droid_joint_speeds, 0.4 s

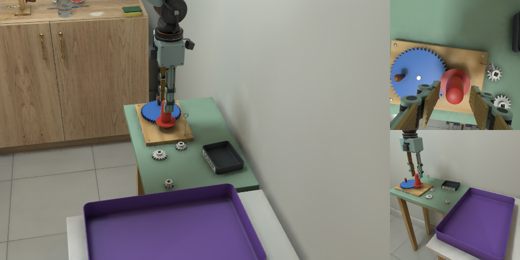R joints -10 54 84 0 43 10, 913 158 933, -1 0 -100, 0 -100 0, 56. Torso joints 219. Camera 610 -1239 1830, 23 78 -58, 97 -25 5

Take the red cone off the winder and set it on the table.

[0.00, 0.13, 0.00, 0.00, -0.13, 0.00, 0.68, 0.000]
